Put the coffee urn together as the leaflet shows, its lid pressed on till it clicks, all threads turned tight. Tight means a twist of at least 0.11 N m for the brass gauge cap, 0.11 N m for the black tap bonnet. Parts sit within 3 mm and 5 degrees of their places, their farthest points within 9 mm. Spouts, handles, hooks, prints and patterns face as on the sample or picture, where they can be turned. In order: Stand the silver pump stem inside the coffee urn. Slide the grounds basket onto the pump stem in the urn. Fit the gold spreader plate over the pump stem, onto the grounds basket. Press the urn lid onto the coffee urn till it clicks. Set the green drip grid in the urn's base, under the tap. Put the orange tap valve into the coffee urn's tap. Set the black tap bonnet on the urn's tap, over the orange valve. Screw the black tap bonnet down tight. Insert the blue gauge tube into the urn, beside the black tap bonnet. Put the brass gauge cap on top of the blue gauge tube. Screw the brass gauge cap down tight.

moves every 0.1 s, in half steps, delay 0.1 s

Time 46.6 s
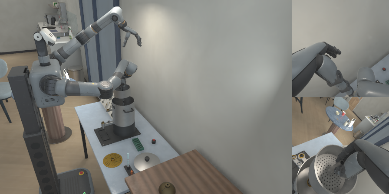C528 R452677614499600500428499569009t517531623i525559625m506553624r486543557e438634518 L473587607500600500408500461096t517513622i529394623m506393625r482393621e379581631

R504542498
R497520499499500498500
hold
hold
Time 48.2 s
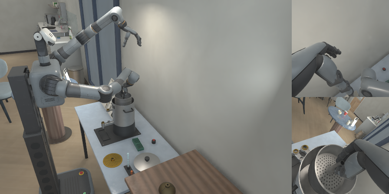C528 R453694614497600500427498568009t516531623i525559625m506553625r486543557e436643521 L473587607500600500408500461096t517513622i529394623m506393625r482393621e379581631

R500552500
R500554500
R500548500
R499544498
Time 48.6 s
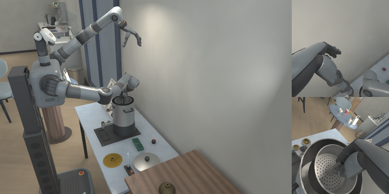C528 R453705614496600500427497568009t516531623i525559625m506553625r486543557e435647522 L473587607500600500408500461096t517513622i529394623m506393625r482393621e379581631

R500530500
R498520501
R500508500
hold
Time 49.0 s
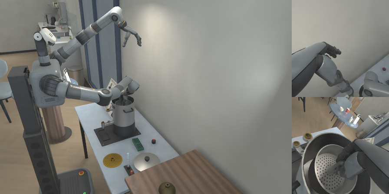C528 R453711614496600500427498568009t516531623i525558624m506553625r486543557e434650523 L473587607500600500408500461096t517513622i529394623m506393625r482393621e379581631

hold
R500500500
R500502500t502511497i499492497m500497498
R500500500t501504499i500497499m500499499
Rt500499500i500501500m500501500
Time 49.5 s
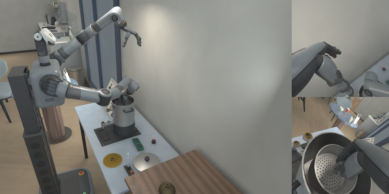C528 R453711614497600500427498568009t517531623i525559625m506553624r486543557e434650523 L473587607500600500408500461096t517513622i529394623m506393625r482393621e379581631

R500498500i500501500m500501500
Rt500498500i500502500m500502500
Rt500498500i500502500m500503500
Rt500494500i501506500m500507500r500499501
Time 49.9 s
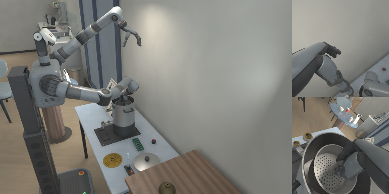C528 R453711614497600500427498568013t517529623i525561625m506555624r486543557e434650523 L473587607500600500408500461096t517513622i529394623m506393625r482393621e379581631

Rt500492500i501509500m500515500r500499505
Rt500495500r500497507
Rt500499500r500498507
R497500499
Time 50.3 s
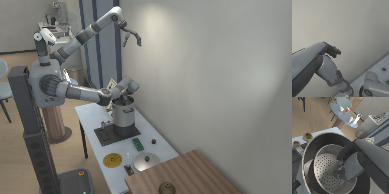C528 R453711614497600500427498568031t516522623i526570625m506569624r487541563e434650523 L473587607500600500408500461096t517513622i529394623m506393625r482393621e379581631

Rr500500503
hold
hold
R500482500t500496500i500505500m500504500
R501464502
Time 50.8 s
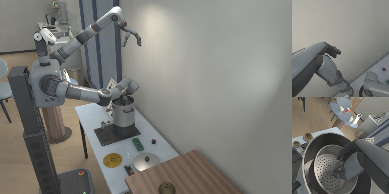C528 R453711614497600500427498568032t517523623i526570625m506571624r487540566e434650523 L473587607500600500408500461096t517513622i529394623m506393625r482393621e379581631

R501448502e510472493
R500440500
R499428492500494500500
R496422480500488500500
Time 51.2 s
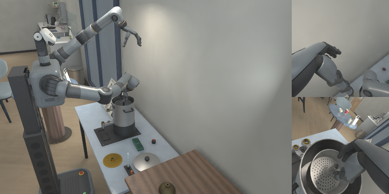C528 R453701614497600500427498568040t516519623i526575625m506575624r487540567e435645522 L473587607500600500408500461096t517513622i529394623m506393625r482393621e379581631

R495428454500484500500
R492444427500482500500
R491470406500480500500e507486422
R489492396498478501500e501492419
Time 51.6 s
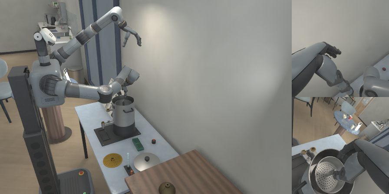C528 R452687605498600500420498560040t516519623i526575625m506575624r487540567e438640513 L473587607500600500408500461096t517513622i529394623m506393625r482393621e379581631

R487510392498476501500e495502419
R486522395498474501500e490506423
R486532399499472503500e486506428
R487540401500472500500
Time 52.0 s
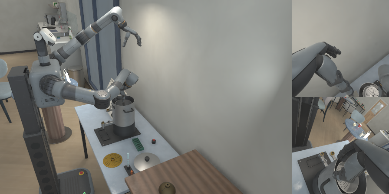C528 R450687583498600499411499546040t516519623i526575625m506575624r487540567e437640496 L473587607500600500408500461096t517513622i529394623m506393625r482393621e379581631

R487546401500472500500
R488550403500470500500
R487554407498470501500
R487558412498470501500
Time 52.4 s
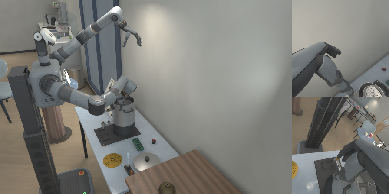C528 R447696562499600500403499526040t516519623i526575625m506575624r487540567e432642482 L473587607500600500408500461096t517513622i529394623m506393625r482393621e379581631

R489564415500472500500
R490568419500472500500e479504463
R490574423499472498500
R491578430499472498500
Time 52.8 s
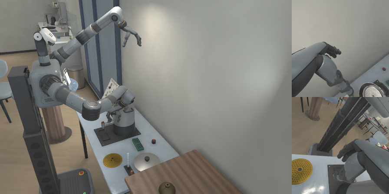C528 R444710543499600499400499505040t516519623i526575625m506575624r487540567e427643472 L473587607500600500408500461096t517513622i529394623m506393625r482393621e379581631

R491584436500472500500
R493588444500474500500
R494594452502476499500
R493596459501476497500
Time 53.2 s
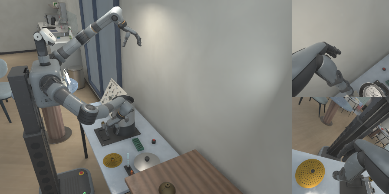C528 R442730528499600500402499482040t516519623i526575625m506575624r487540567e423650469 L473587607500600500408500461096t517513622i529394623m506393625r482393621e379581631

R494600467499478498500e494538516
R496600476499480498500e498540525
R498598486501482497500e495544528
R499590492502484499500e495544533
